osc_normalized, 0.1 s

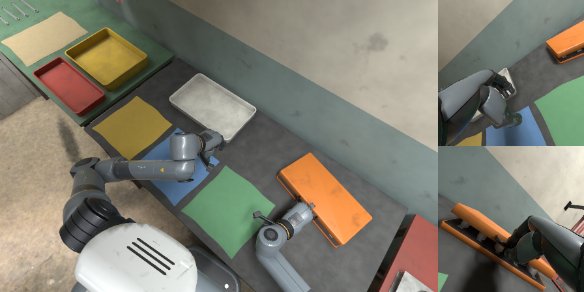R 504 -206 62, 55 -22 -81, 74 -32 59, 0, tips 16 38 123, 24 52 125, 6 53 123, -14 43 56. L 464 160 185, 1 0 -100, -100 6 -1, 49, tips 17 -14 124, 26 -79 125, 6 -79 125, -13 -40 67. Base. Camera 133 -75 977, 40 26 -88, 54 -84 0

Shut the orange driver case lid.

[-0.002, 0.000, -0.009, -0.015, -0.006, -0.001, 1.00, 0.000, 0.000, 0.000, 0.000, 0.000, 0.000, 0.000, 0.000, 0.000, 0.000, 0.000, 0.000, 0.000, 0.000, 0.000, 0.000, 0.000, 0.000, -0.01, 0.000, 0.000, 0.000, 0.000, 0.000, 0.000, 0.000, 0.000, 0.000, 0.000, 0.000, 0.000, 0.000, 0.000, 0.000]
